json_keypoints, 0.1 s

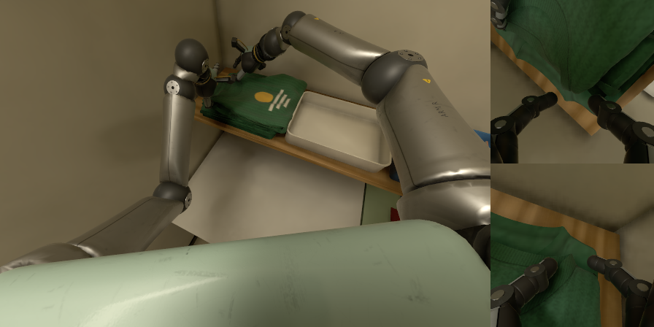R 830 -41 1240, 52 55 -65, 85 -31 42, 32, tips 0 -25 145, 23 99 132, 0 24 147, -23 102 129. L 683 58 1240, 54 -5 -84, -83 12 -54, 32, tips 0 26 144, 23 -103 129, 0 -24 146, -23 -102 129. Base. Head -6 59. Camera 125 -9 1653, 51 -6 -86, -11 -99 0
{"right": {"points": [767.4, -107.8, 1317.7, 807.8, -33.4, 1228.9, 851.8, -49.2, 1250.6], "thumb": [0.0, -25.4, 145.0], "index": [23.0, 99.5, 131.9], "middle": [0.0, 23.9, 146.7], "ring": [-23.0, 102.4, 129.0]}, "left": {"points": [617.4, 64.2, 1341.0, 661.0, 61.5, 1226.2, 704.2, 55.0, 1254.6], "thumb": [0.0, 26.3, 144.5], "index": [23.0, -103.3, 128.6], "middle": [0.0, -23.6, 145.7], "ring": [-23.0, -102.5, 129.3]}, "base": [0.0, 0.0, 0.000], "head": [-0.110, 1.026]}

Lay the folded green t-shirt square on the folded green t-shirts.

{"right": {"points": [773.0, -112.4, 1311.7, 809.0, -35.2, 1223.4, 853.7, -52.9, 1241.0], "thumb": [0.0, -25.7, 145.5], "index": [23.0, 102.5, 129.0], "middle": [0.0, 23.6, 146.8], "ring": [-23.0, 102.6, 129.5]}, "left": {"points": [621.7, 64.0, 1336.7, 660.2, 62.1, 1219.9, 706.0, 55.5, 1247.6], "thumb": [0.0, 26.7, 145.6], "index": [23.0, -102.1, 128.6], "middle": [0.0, -24.8, 146.8], "ring": [-23.0, -102.8, 129.3]}, "base": [0.1, 0.0, 0.000]}
